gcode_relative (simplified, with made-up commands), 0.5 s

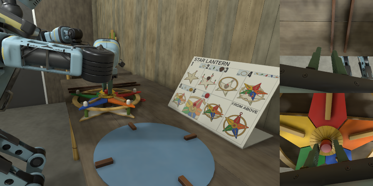R 485 -82 85, -1 0 -100, 33 -94 -1, 37. L 397 337 157, -1 0 -100, -20 -98 0, 28. Base. Camera 265 -899 338, 43 85 -30, 90 -44 3

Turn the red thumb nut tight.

T1 G91 G1 X0.0 Y-0.1 Z-0.2 A0.3 B-0.5 C63.4 S37.0
